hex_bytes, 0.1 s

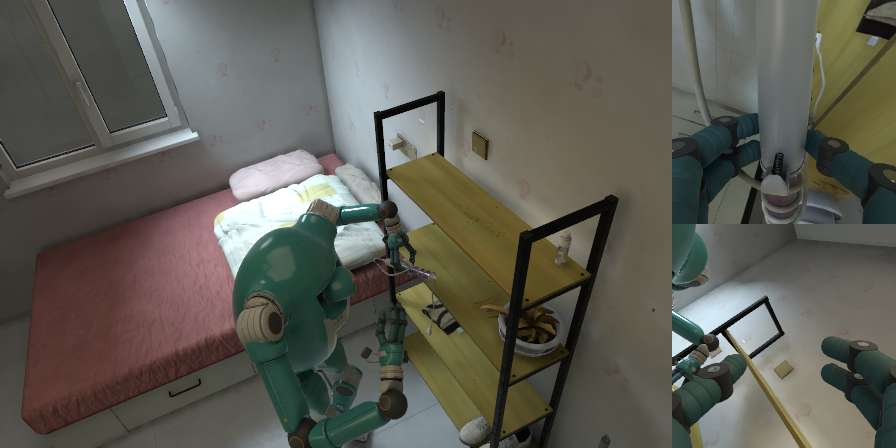R 10 1026 870, 5 -40 92, 46 -81 -37, 56, tips 0 -37 145, 12 36 146, -12 36 146. L 102 1347 1354, 22 84 -49, 76 16 62, 27, tips 0 22 145, 12 -22 146, -12 -22 147. Camera 2219, -8 63 77, 99 13 0

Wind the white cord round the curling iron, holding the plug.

8008008008008008008E4800800800800800800800800800800800800800800800E74800800800800800800800800800
